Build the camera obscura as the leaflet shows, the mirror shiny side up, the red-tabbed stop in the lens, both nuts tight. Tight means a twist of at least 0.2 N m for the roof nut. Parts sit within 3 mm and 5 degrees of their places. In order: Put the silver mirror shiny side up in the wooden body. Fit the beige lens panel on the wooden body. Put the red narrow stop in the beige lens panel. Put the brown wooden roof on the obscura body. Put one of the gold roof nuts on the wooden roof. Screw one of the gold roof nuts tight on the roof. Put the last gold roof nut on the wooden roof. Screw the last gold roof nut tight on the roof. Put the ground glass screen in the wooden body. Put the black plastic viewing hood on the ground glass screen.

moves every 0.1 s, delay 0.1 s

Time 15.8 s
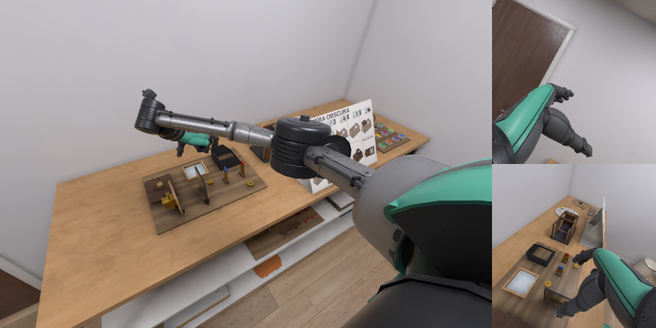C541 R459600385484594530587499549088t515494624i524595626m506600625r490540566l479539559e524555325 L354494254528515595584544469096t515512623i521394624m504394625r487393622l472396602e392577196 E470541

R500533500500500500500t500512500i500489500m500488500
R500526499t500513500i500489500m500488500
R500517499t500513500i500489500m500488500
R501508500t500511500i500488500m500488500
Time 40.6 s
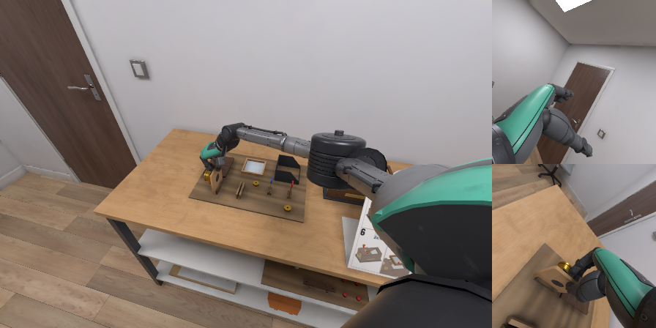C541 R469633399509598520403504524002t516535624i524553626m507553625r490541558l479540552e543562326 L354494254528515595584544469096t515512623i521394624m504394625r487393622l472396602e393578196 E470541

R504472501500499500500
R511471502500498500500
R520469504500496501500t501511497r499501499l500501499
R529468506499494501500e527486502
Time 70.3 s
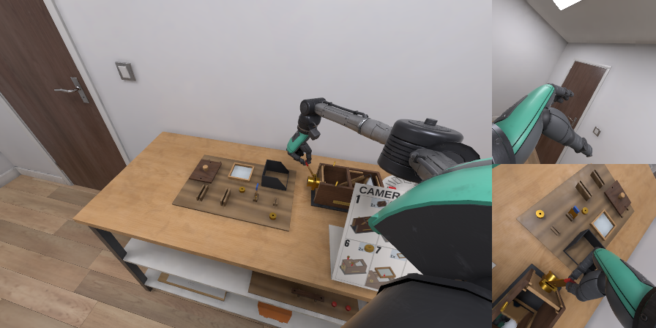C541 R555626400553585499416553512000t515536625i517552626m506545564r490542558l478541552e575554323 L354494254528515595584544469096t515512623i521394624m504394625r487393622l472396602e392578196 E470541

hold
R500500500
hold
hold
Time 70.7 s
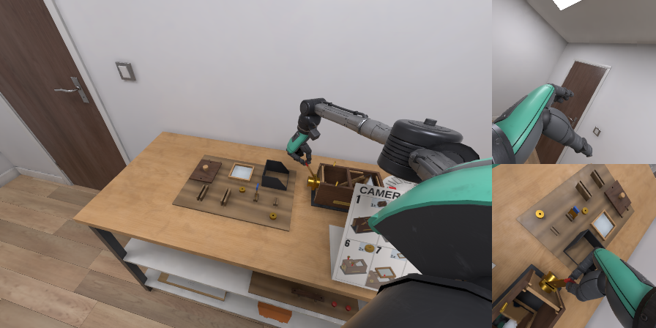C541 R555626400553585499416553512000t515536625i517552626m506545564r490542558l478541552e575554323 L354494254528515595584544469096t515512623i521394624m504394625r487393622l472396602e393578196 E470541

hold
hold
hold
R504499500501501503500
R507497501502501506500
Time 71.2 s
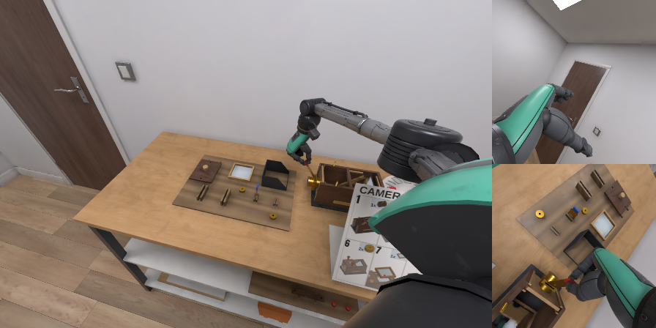C541 R555626400553585499416553512000t515536625i517552626m506545564r490542558l478541552e575554323 L354494254528515595584544469096t515512623i521394624m504394625r487393622l472396602e393578196 E470541

R510496501502502510500
R511496500502503513500
R513496501503503514500
R514497500504503515500
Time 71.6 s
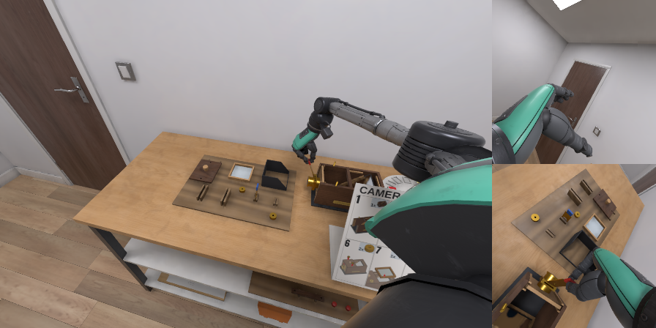C541 R558624400539592500409538517000t515536625i517552626m506545564r490542558l478541552e581554321 L354494254528515595584544469096t515512623i521394624m504394625r487393622l472396602e393578196 E470541

R514498500504504515500
R514498500504504515500
R513499499504503514500
R512500498505503513500
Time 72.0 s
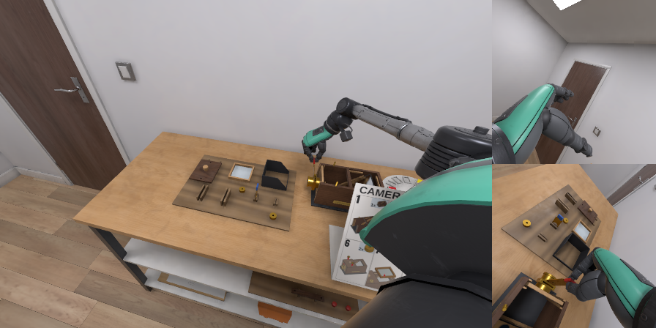C541 R563623400518598505404516523000t515536625i517552626m506545564r490542558l478541552e589553316 L354494254528515595584544469096t515512623i521394624m504394625r487393622l472396602e393578196 E470541

R511501497506503512500
R509501496507502510500
R505502493509501506500
R502503491511500502500
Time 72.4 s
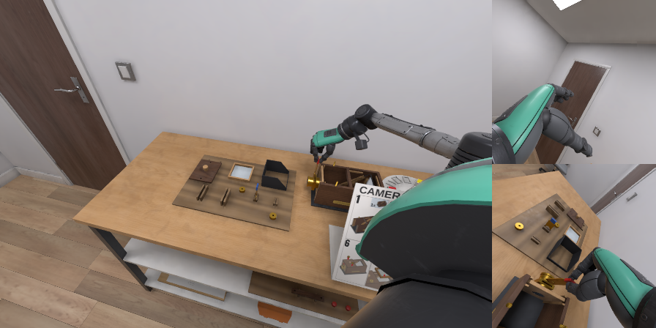C541 R567623399502599514404498527000t515536625i517552626m506545564r490542558l478541552e596552310 L354494254528515595584544469096t515512623i521394624m504394625r487393622l472396602e392578196 E470541

R500504490511500499500
R499505490509500498500
R499505493505500499500
hold
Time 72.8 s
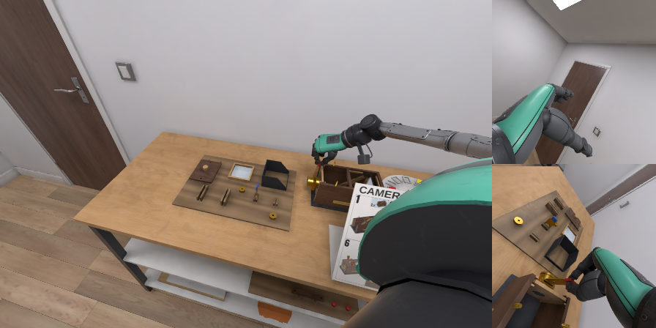C541 R567623395503596528404495527000t515536625i517552626m506545564r490542558l478541552e605545303 L354494254528515595584544469096t515512623i521394624m504394625r487393622l472396602e393578196 E470541

hold
R500500501
R500497501
R500497501497500500500
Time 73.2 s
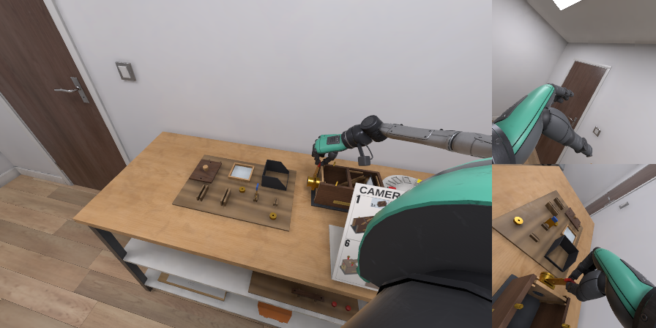C541 R567623395503596528404495527000t515536625i517552626m506545564r490542558l478541552e605544303 L354494254528515595584544469096t515512623i521394624m504394625r487393622l472396602e393578196 E470541

R500497502495501500500
R500499503493501500500
R500500503492501500500
R501500502493501500500
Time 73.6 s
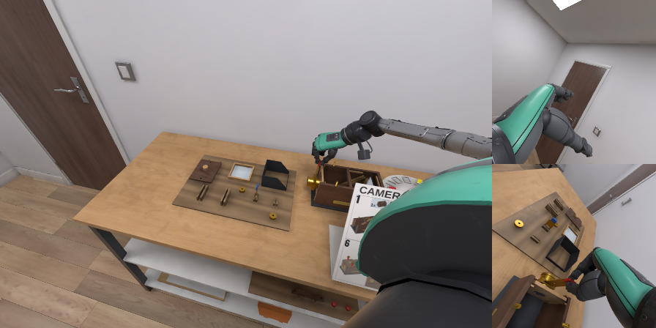C541 R567622396503598520404497528000t515536625i517552626m506545564r490542558l478541552e603547305 L354494254528515595584544469096t515512623i521394624m504394625r487393622l472396602e392578196 E470541

R501500501495501500500
hold
hold
hold
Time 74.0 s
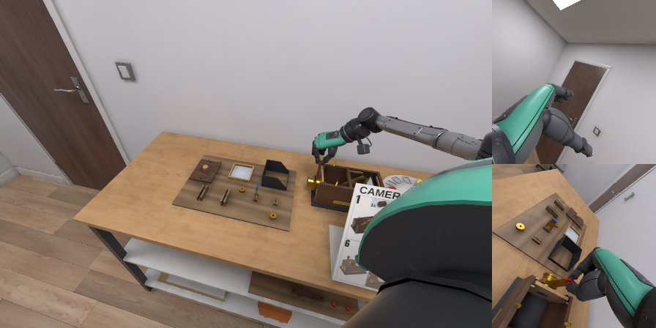C541 R567623396503599514405499530000t515536625i517552626m506545564r490542558l478541552e600549306 L354494254528515595584544469096t515512623i521394624m504394625r487393622l472396602e392578196 E470541

R500500500500500501500
R500499500500500502500
R500499500500500502500
hold
R500500499
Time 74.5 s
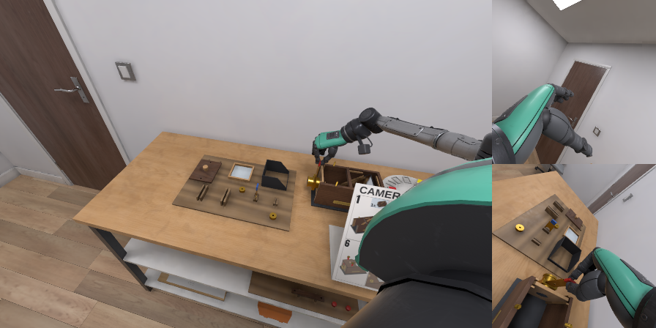C541 R567622396501599514405497530000t515536625i517552626m506545564r490542558l478541552e600550306 L354494254528515595584544469096t515512623i521394624m504394625r487393622l472396602e392578196 E470541

R500502499
R500502500
R500502501
R500500500
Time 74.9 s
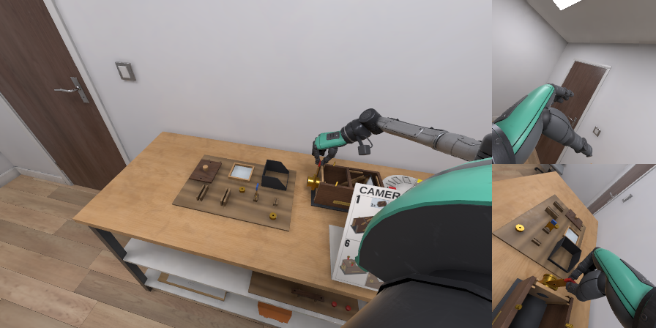C541 R567623396501599514405497530000t515536625i517552626m506545564r490542558l478541552e600550307 L354494254528515595584544469096t515512623i521394624m504394625r487393622l472396602e392578196 E470541

hold
hold
hold
hold
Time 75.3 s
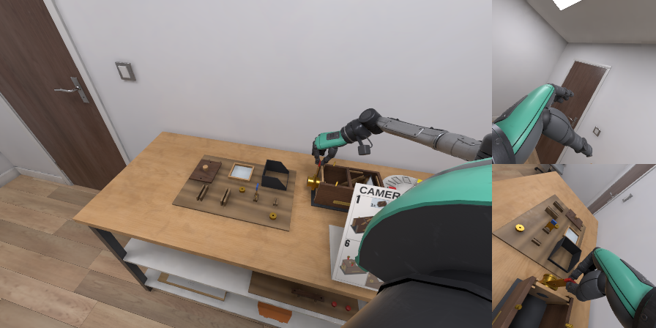C541 R567623396501599514405497530000t515536625i516552626m506545564r490542558l478541552e600550306 L354494254528515595584544469096t515512623i521394624m504394625r487393622l472396602e392578196 E470541

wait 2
R500499500500501501500
R500498499
R500498498
R500500498
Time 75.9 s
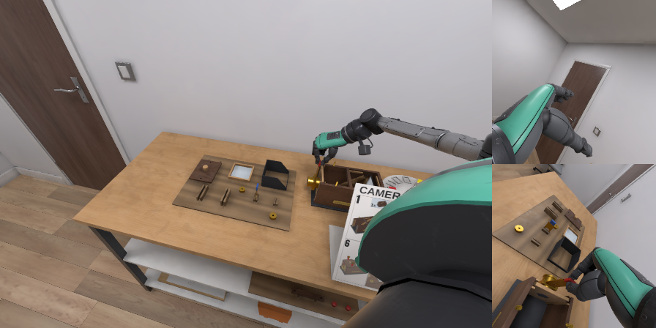C541 R567622395501599514405496531000t515536625i516552626m506545564r490542558l478541552e601549306 L354494254528515595584544469096t515512623i521394624m504394625r487393622l472396602e392578196 E470541

R500501498
R500502499
R501502500
hold
R500500500
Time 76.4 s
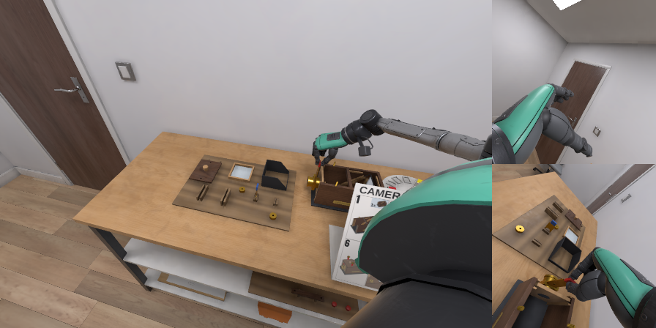C541 R567623395500599515405496531000t515536624i516552626m506545564r490542558l478541552e601549306 L354494254528515595584544469096t515512623i521394624m504394625r487393622l472396602e393578196 E470541

hold
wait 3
R500500500
hold
R500498501500499499500
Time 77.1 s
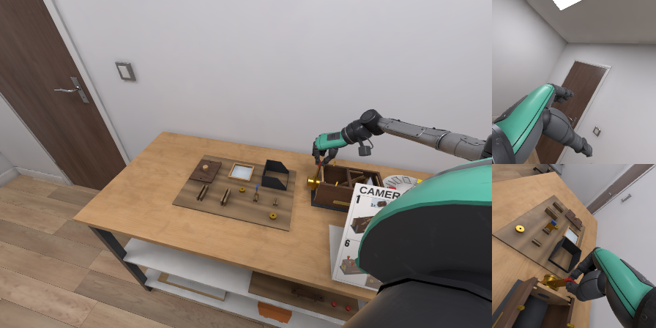C541 R567623395500599514405496531000t515536624i516552626m506545564r490542558l478541552e601549306 L354494254528515595584544469096t515512623i521394624m504394625r487393622l472396602e392578196 E470541

hold
R499499502
hold
R499501501
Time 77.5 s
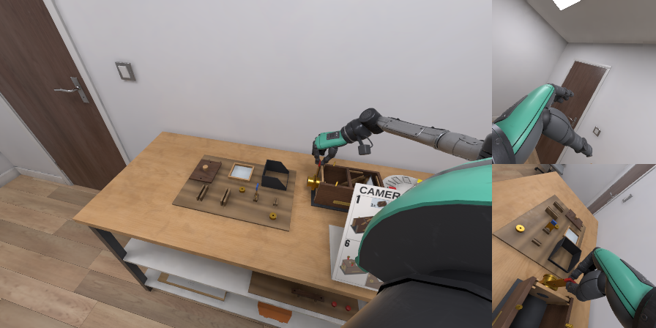C541 R567622396501599514405497530000t515536625i516552626m506545564r490542558l478541552e601549306 L354494254528515595584544469096t515512623i521394624m504394625r487393622l472396602e392578196 E470541

R500502500
R500502500
R500502500
hold
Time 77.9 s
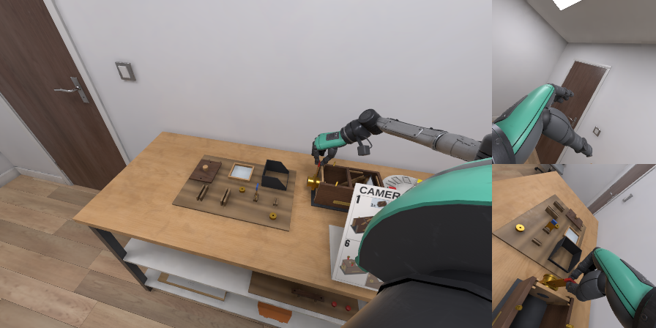C541 R567623396501599514405497530000t515536624i516552626m506545564r490542558l478541552e600550306 L354494254528515595584544469096t515512623i521394624m504394625r487393622l472396602e392578196 E470541

hold
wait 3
R501499500
hold
hold
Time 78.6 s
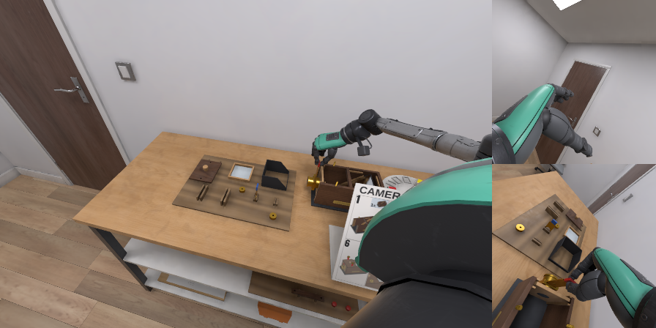C541 R567623396501599514405497530000t515536624i516552626m506545564r490542558l478541552e600550306 L354494254528515595584544469096t515512623i521394624m504394625r487393622l472396602e392578196 E470541

hold
R501500501
R501501503500501500500
R501501503
R500502501502500500500
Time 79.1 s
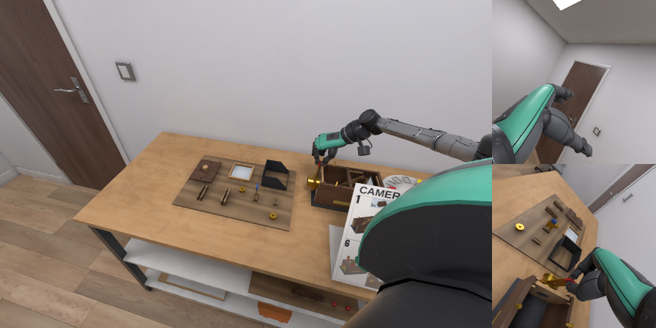C541 R567624396501599514405497530000t515536624i516552626m506545564r490542558l478541552e600551307 L354494254528515595584544469096t515512623i521394624m504394625r487393622l472396602e392578196 E470541

R500503499503500500500
R500504497504500499500
R500499500500500500500
hold
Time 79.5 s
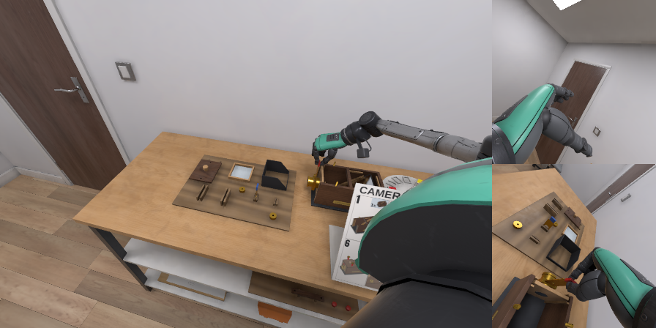C541 R567624397502598519405496530000t515536624i516553626m506545564r490542558l478541552e601550306 L354494254528515595584544469096t515512623i521394624m504394625r487393622l472396602e393578196 E470541

hold
hold
hold
hold
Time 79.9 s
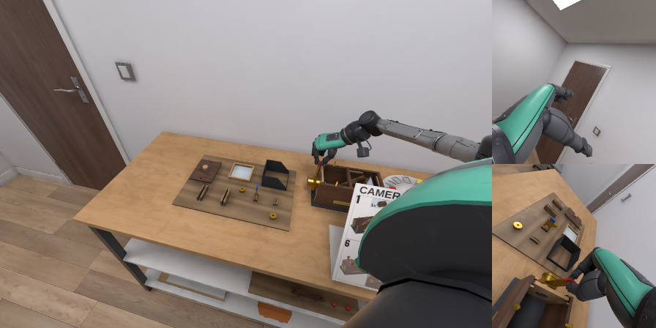C541 R567624397501599517405496530000t515536624i516553626m506545564r490542558l478541552e600550306 L354494254528515595584544469096t515512623i521394624m504394625r487393622l472396602e392578196 E470541

R500500499501500499500
R500502498503499499500
R499503496504499499500
R499504495505500499500
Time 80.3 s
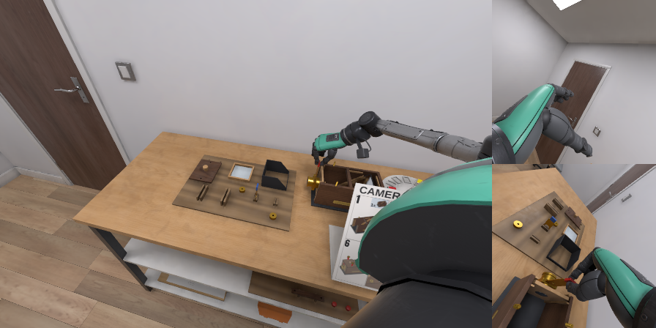C541 R567624396502598519405496530000t515536624i516553626m506545564r490542558l478541552e601550306 L354494254528515595584544469096t515512623i521394624m504394625r487393622l472396602e392578196 E470541

R499504495505500499500
R498504495504500499500
hold
R500501499501500500500
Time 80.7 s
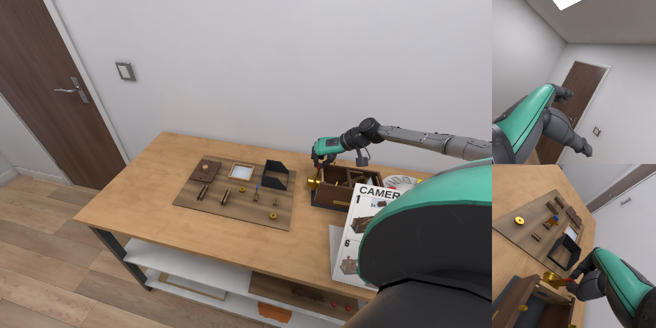C541 R566626395504597525405496530000t515536624i516553626m506545564r490542558l478541552e604547303 L354494254528515595584544469096t515512623i521394624m504394625r487393622l472396602e392578196 E470541

hold
hold
hold
R500501499
R499503498501500499500
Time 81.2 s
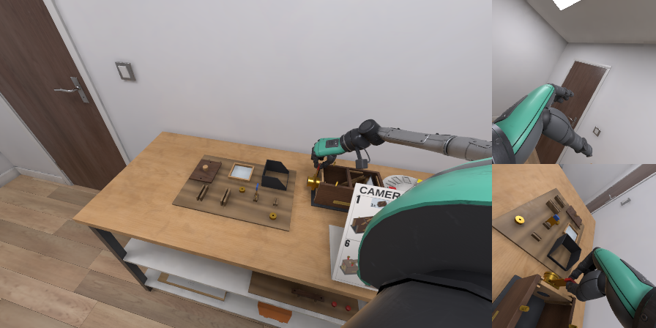C541 R567627394504596526405495530000t515536624i516553626m506545564r490542558l478541552e604546303 L354494254528515595584544469096t515512623i521394624m504394625r487393622l472396602e392578196 E470541

R499505498
R500505499501500500500
R500504500
R500504500
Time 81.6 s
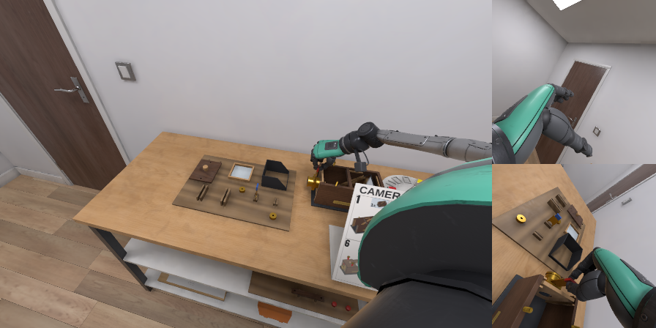C541 R566629394504596527405496530000t515536624i516553626m506545564r490542558l478541552e604547303 L354494254528515595584544469096t515512623i521394624m504394625r487393622l472396602e392578196 E470541

R500504500
R500505500
R500505499
R500504499
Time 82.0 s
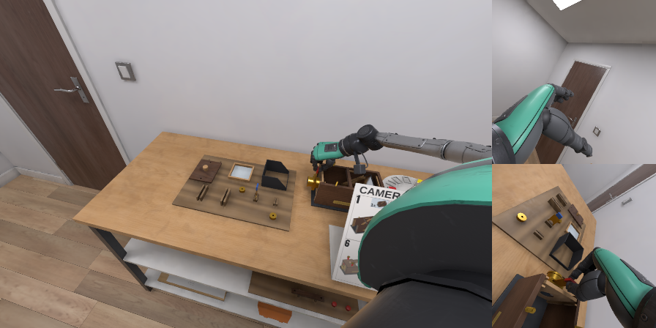C541 R566630394504596528405495530000t515536624i516553626m506545564r490542558l478541552e604548303 L354494254528515595584544469096t515512623i521394624m504394625r487393622l472396602e392578196 E470541

R500504500
R500505500
R500504500
R500504500
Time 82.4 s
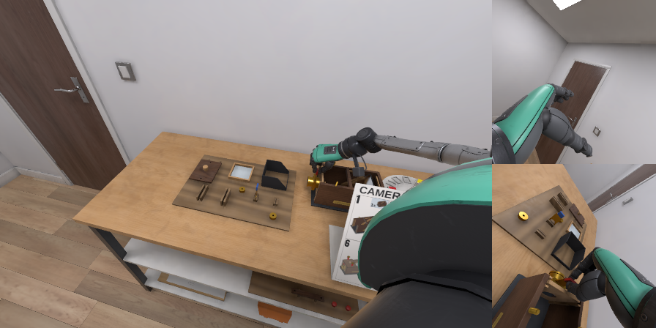C541 R566633394504596528405495530000t515536624i516553626m506545564r490542558l478541552e603550303 L354494254528515595584544469096t515512623i521394624m504394625r487393622l472396602e392578196 E470541

hold
R500500500
R500500500
hold
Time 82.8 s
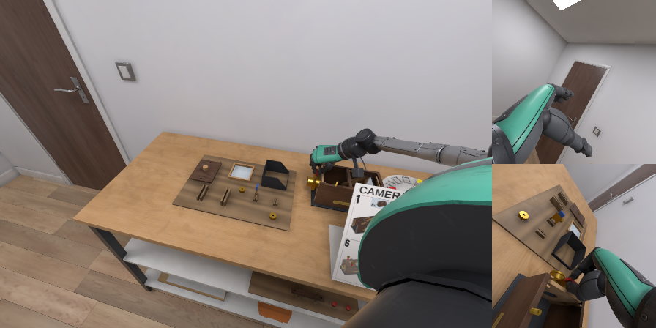C541 R566633394504596528405495530000t515536624i516553626m506545564r490542558l478541552e603550303 L354494254528515595584544469096t515512623i521394624m504394625r487393622l472396602e393578196 E470541

hold
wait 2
Rt501508497i501496498
R500500500t500504499i500498499
Rt500499500i500501500
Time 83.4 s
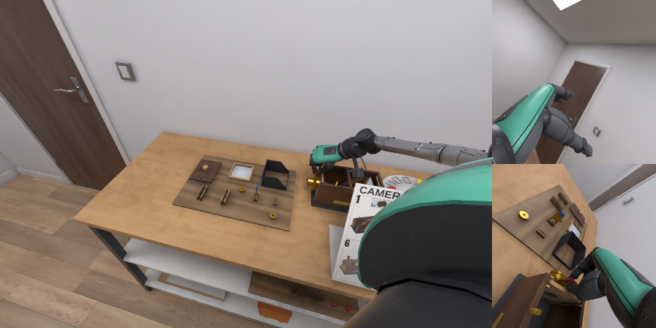C541 R566633394504596528405496530000t515536624i516552626m506545564r490542558l478541552e603550303 L354494254528515595584544469096t515512623i521394624m504394625r487393622l472396602e392578196 E470541

Rt500499500
Rt500499500i499503501
Rt500499500i499504501
Rt500497500i499506501
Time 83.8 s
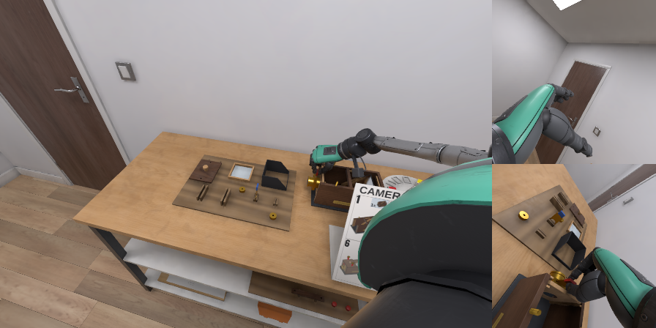C541 R566633394504596528405496530000t515534625i516553626m506545564r490542558l478541552e603550303 L354494254528515595584544469096t515512623i521394624m504394625r487393622l472396602e393578196 E470541

Rt500494500i498513501m500499504r500498503l500499503
Rt501493500i499510500m500500506r500498504
Rm500500506r501497504
Rt500493500i500501498m500500506r501498503l501498503
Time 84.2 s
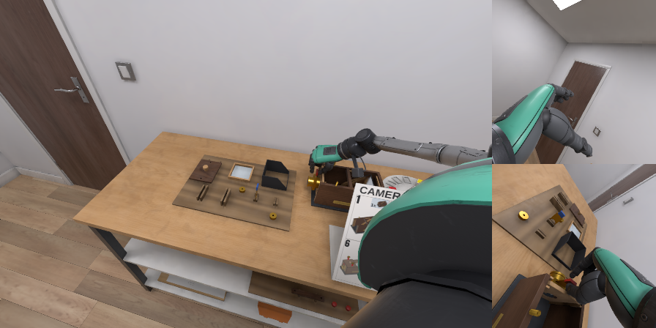C541 R566633394504596528405495530005t515533624i515562627m506544569r490540561l478540555e603550303 L354494254528515595584544469096t515512623i521394624m504394625r487393622l472396602e393578196 E470541

Rt500493501i500499499m500499504r500500502l501498503
Rt500493501r500500502
R501500500t500492502m500500501l500500502
R499500500r500500502
Rt500492502
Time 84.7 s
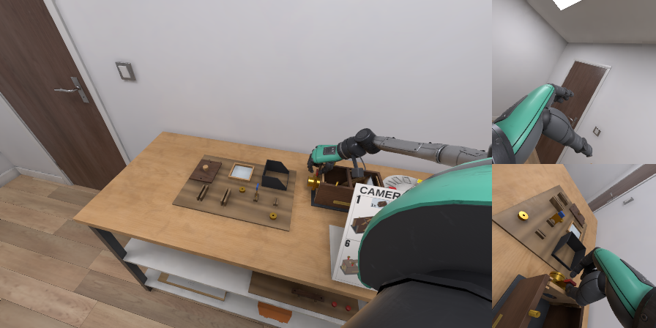C541 R566633394504596528405495530006t515531623i515561626m506543574r490539564l479538558e603550303 L354494254528515595584544469096t515512623i521394624m504394625r487393622l472396602e393578196 E470541

Rr500501501l500501501
Rr500501501
Rt501494501
Rt501491501i500502500
R502495500t501485501i500508500
